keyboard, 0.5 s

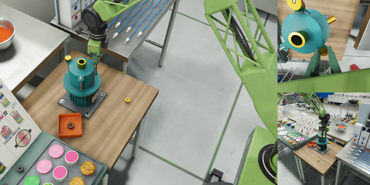R -62 956 907, 0 100 0, 15 0 99, 23. Base. Camera 1190, 10 78 62, 99 -12 0

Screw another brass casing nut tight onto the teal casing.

> r1 q1 z11
